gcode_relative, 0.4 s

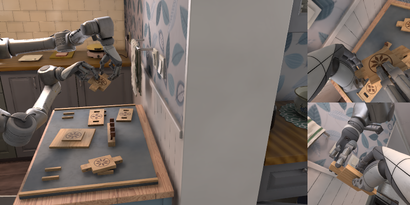R 673 21 1110, 85 -18 -50, 47 -20 86, 9, tips 16 36 134, 25 61 135, 7 61 136, -11 44 68. L 714 75 1107, -46 10 -88, -86 18 47, 24, tips 15 -29 134, 26 -70 135, 7 -70 135, -11 -46 60. Base. Camera 893 -1191 1467, 4 93 -37, 100 -4 0

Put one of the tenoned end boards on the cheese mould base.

T1 G91 G1 X0.0 Y-0.1 Z-1.5 A0.0 B0.0 C0.0 S0.0
T1 M100 (index) 0.2 -0.9 0.1
T1 M100 (middle) -0.3 -1.5 0.1
T1 M100 (ring) 0.0 1.0 -4.1
T2 G91 G1 X-0.2 Y0.0 Z-1.6 A0.0 B0.0 C0.0 S28.0
T2 M100 (thumb) 0.1 9.2 1.7
T2 M100 (index) 0.3 -6.0 1.3
T2 M100 (middle) 0.1 -6.7 2.0
